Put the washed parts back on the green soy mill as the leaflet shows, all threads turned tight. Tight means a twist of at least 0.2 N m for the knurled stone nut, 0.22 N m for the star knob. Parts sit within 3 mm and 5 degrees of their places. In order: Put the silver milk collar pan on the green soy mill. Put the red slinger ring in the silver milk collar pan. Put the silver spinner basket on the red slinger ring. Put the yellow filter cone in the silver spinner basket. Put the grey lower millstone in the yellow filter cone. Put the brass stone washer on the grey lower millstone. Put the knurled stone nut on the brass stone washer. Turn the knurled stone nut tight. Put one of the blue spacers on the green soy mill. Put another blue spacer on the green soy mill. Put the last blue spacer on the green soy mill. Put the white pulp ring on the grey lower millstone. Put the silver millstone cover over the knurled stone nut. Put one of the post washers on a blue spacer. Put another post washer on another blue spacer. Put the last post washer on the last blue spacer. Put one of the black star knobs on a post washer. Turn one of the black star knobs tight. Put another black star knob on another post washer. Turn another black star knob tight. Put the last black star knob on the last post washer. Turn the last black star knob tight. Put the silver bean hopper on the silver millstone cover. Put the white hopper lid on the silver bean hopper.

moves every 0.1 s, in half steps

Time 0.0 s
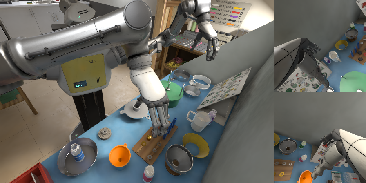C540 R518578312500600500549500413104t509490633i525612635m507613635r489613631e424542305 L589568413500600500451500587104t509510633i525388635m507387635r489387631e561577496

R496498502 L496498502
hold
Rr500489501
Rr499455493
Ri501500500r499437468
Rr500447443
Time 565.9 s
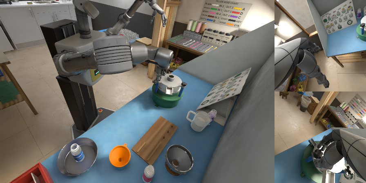C540 R545621426501600499523501597041t514522634i525579636m506579635r489543571e488546336 L548568557500600500404500529104t509510633i525388635m507387635r489387631e469577598

R496498502500400502500e562604521
R496498502500392500500
R496498500500388500500e566564576
R496500498498386502500
R496500498498400502500e550530592
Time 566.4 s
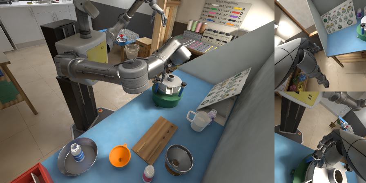C540 R545621426501600501430500572041t514522634i525579636m506579635r489543571e504567348 L548568557500600500404500529104t509510633i525388635m507387635r489387631e469577598

R498500498498424502500i500498500
R496498498496454500500t501504500i500495500m500497500
R496498498496482500500t501505500i500494500m500495500
Rt501505500i500494500
Rt501504500i500494500m500495500
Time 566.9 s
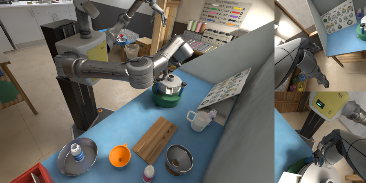C540 R544621426500600501409500541031t515526634i525573636m506575635r489543571e509569358 L548568557500600500404500529104t509510633i525388635m507387635r489387631e469577598

Rt501504500i500494499m500495500
Rt501504500i500493499m500495500
Rt500499500i500499499m500495500
Rt501507498i499496499m500498499
Rt502520495i498490497m500493497r500501497
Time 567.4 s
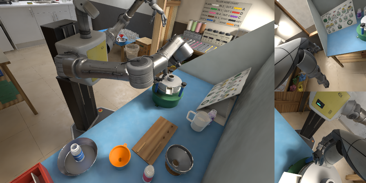C540 R544621426500600500409500541026t515528634i526570636m506570635r489543571e509569358 L548568557500600500404500529104t509510633i525388635m507387635r489387631e469578598

Rt503531489i498484495m500488494r500500497
R498498498500514500500t503532488i498482494m500486494r500500497
R498498498500536500500t503531488i497481494m499485494r500500497e487492472
R496498498500566498500t503531489r500500497
R496498498500594498500t503530489r500500497e460476423
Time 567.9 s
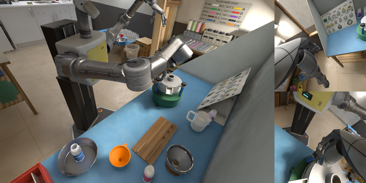C540 R545621426501600499429501571022t515530634i525569636m506569635r489544566e506568352 L548568557500600500404500529104t509510633i525388635m507387635r489387631e469577598

R498498498500610500500t503531488r500501497
R498498498502614500500t503531488r500501497e440446425
R498498498502608498500t503531488r500501497
R498498498502600498500t503531488e441408472
R498500498502590498500t503531488r500501498
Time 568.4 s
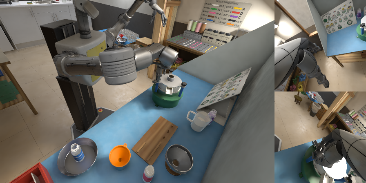C540 R545621426500600499521501598022t515531634i525569636m506569635r489545561e490550336 L548568557500600500404500529104t509510633i525388635m507387635r489387631e469578598

R498500498502574498500t503531488
R498498498500562498500t503531488m500487494r500502499
R498498498500556498500t503531488
R496500498500554500500t502531488e488466521
R494500497500564500500t502531488
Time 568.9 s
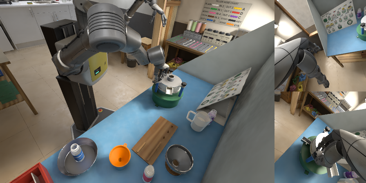C540 R545621426499600499571502571022t515531634i525569636m506568635r489547560e482529344 L548568558500600500404500529104t509510633i525388635m507387635r489387631e469577598

R496498498500578498500t502531488
R496498500500588498500t502531488e527520513
R496498500500600498500t502531488e531494552
R498498502500610500500t502531488
R498498500500614500500t502531488e533468608
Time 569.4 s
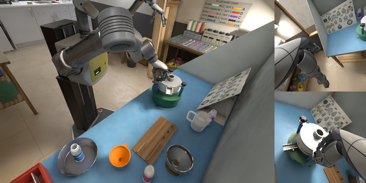C540 R545621426499600501599501488022t515530634i525569636m506568634r489547560e488531351 L548568557500600500404500529104t509510633i525388635m507387635r489387631e469578598

R498498500498614500500t502531488
R498498500496614500500t502531488e527476626
R498498500498612500500t502532488m500488495
R498498500498612502500t502532488e522502609
R498498500498604502500t502532488
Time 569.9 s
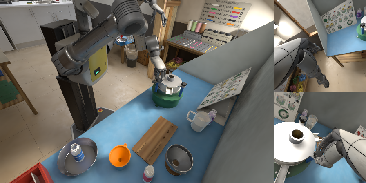C540 R545621425500600501539501408022t515530634i525568636m506568634r489547560e494525380 L548568557500600500404500529104t509510633i525388635m507387635r489387631e469577598

R498498502498584502500t502532488i498483494
R498498502500556502500t502532488
R498498500500528502500t501532488
Rt501532488
Rt501532488
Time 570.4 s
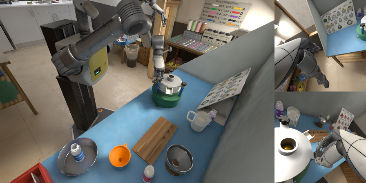C540 R544621425500600500505500400022t515530634i526568636m506568635r489547560e497528389 L548568557500600500404500529104t509510633i525388635m507387635r489387631e469577598

Rt501532488
Rt500520494i498489496m500493497
Rt500503499i500498499m500499499
Rt500499500i500501500m500501500
hold
Ri500501500m500501500
R498498502t500500499i500501500
Rt500497500i500504500m500504500
Rt499494500i500508500m500508500r500498504
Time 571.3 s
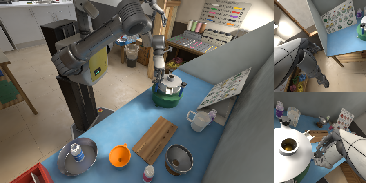C540 R545621426500600500505500400029t515526634i526572636m506572635r489547560e497528389 L548568557500600500404500529104t509510633i525388635m507387635r489387631e469577598

Rt499494500i499508500m501511500r500499505
Rt500497500m501506500r500499506
Rm501501500r500499506
Rt500501500
R496500498500492500500r500498504
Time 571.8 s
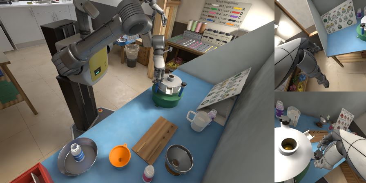C540 R545621426499600500505500400042t514521634i525579636m507580635r489545569e497528389 L548568557500600500404500529104t509510633i525388635m507387635r489387631e469577598

R498500498500470500500
R498498498500442500500
R498498498502414498500e486486444
R498498500502396498500
R496498500500390500500
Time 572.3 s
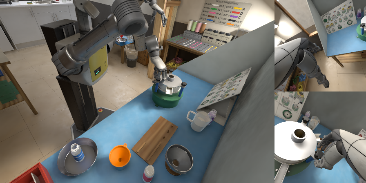C540 R545621426499600500562500421041t514522634i525579636m507579635r489543571e494525377 L548568557500600500404500529104t509510633i525388635m507387635r489387631e469577598

R496498500500388500500e481516391
R498498500502388500500
R496498498504388500500e474536383
R496500498504388500500
R496500498502390500500e471530416
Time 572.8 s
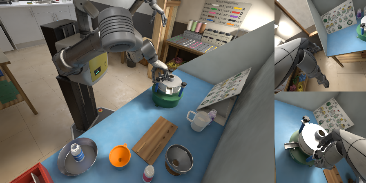C540 R545621426499600498599501515041t514522634i525580636m507579635r489543571e487532348 L548568557500600500404500529104t509510633i525388635m507387635r489387631e469577598

R498498498502396500500
R498498500504404500500e474466503
R500496498504422500500e480446538
R502492498502442498500e498484516
R502496500502452498500e520554466
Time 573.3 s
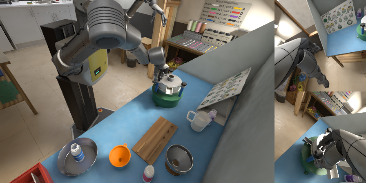C540 R545621426500600499558501582041t514522634i525580636m507579635r489543571e482527346 L548568558500600500404500529104t509510633i525388635m507387635r489387631e469578598

R498500498502452500500e533598439
R497500494500444500500
R496498496500426500500
R496498502500410502500
R496498502500398502500e563596533
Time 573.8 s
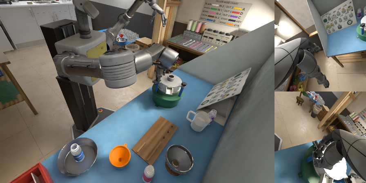C540 R545621426501600500499500600041t514522634i525580636m507579635r489543571e492555335 L548568557500600500404500529104t509510633i525388635m507387635r489387631e469578598

R496500500500390500500
R496500500498386500500e565558583
R498500500498392502500
R498498500498412502500e545520587
R498500500496436500500t500501500i500497499m500499500
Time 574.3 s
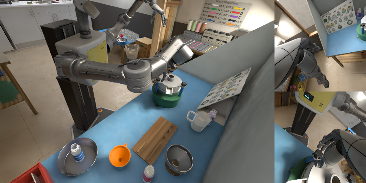C540 R545621426500600502417499556041t514522634i525580636m507579635r489543571e507569353 L548568558500600500404500529104t509510633i525388635m507387635r489387631e469578598

R496498498496464500500t501504500i500494499m500496500
Ri500495500
Rt501504500i500496500m500496500
Rt501504500i500496500m500496500
Ri500495500m500496500
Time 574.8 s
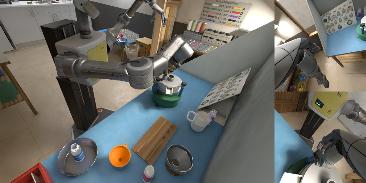C540 R544621426500600501409500543030t515527634i525573635m507574635r489543571e508570358 L548568557500600500404500529104t509510633i525388635m507387635r489387631e469578598

Rt501504500m500496500
Rt500499500i500501500m500496500
Rm500499500
Rt501512497i499493498m500496498r500500499
Rt502522494i499488497m499491496r500500497
Rt502520495
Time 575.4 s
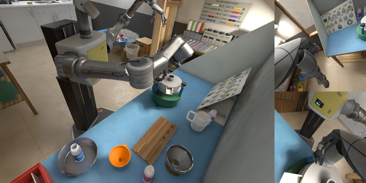C540 R544621426500600500410500543024t515530634i526570635m506570635r489543569e508569358 L548568557500600500404500529104t509510633i525388635m507387635r489387631e469578598

R498498498500504500500t502521494i498489497m499490497r500500497
R498498498500522498500t501521494i498488497r500500497
R496498498500548498500t501521494r500500497e484490462
R498500498500578500500t501522493i498487496m500490496r500501497
R498500498500600500500t502526491i498486495m500489495r500501497e456472423
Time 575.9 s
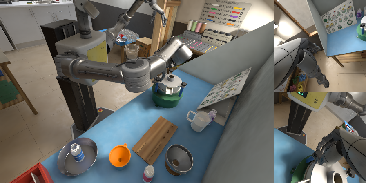C540 R545621426500600499437501577023t515530634i526570635m506569635r489544564e505567350 L548568557500600500404500529104t509510633i525388635m507387635r489387631e469577598

R498500498500612498500t502529490i498484495m500488495r500501497
R498500498502612498500t502530489m500487495r500501497e439436433
R498498498502604498500t502530489i497484495
R498500498502598498500t502530489m500488495r500501498
R498500498502586498500t502530489r500502499e450392513
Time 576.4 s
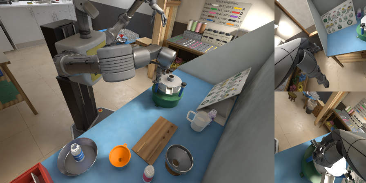C540 R545621426500600499528501596023t515531634i526569635m507569635r489545560e489548336 L548568557500600500404500529104t509510633i525388635m507387635r489387631e469578598

R498500498502568498500t502530489
R498500498500558498500t502530489
R496500498500554498500t501526491i498486496m499490496e483448530
R494500499500560500500t502530489i498484495m499488495
R496500498500574500500t502530489
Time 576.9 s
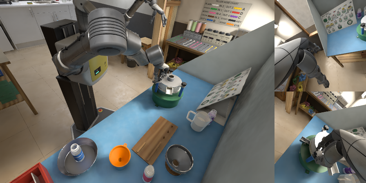C540 R545621426499600499576502565023t515531634i526570635m506569635r489547560e482531343 L548568557500600500404500529104t509510633i525388635m507387635r489387631e469577598

R496500500500584498500t502530489i497484494
R496500500500596498500t502529489
R498500500500606498500t502529489i497483494e535484572
R498500502498612498500t502529489
R498498500498614500500t502530488e532466618
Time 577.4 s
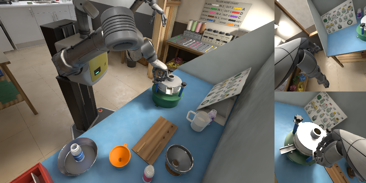C540 R545621426499600501597501475022t515531634i526569635m506569634r489547560e490531354 L548568557500600500404500529104t509510633i525388635m507387635r489387631e469577598

R498498500498614500500t501530488
R498498500498612500500t501530488e525484621
R498498500498612500500t501530489
R498498500498610502500t501530489i497485495
R498498502498590502500t501531489m500490496
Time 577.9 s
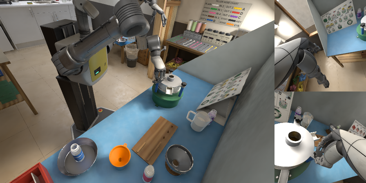C540 R545621425500600501528501404022t515530634i526569635m506568634r489547560e496527382 L548568558500600500404500529104t509510633i525388635m507387635r489387631e469577598

R498498502498566502500t501531489
R498498500498538502500t501530489
Rt501530488i498484494
R500498500500502500500t501530488
Rt501530488
Rt500524492i498487496m500491497
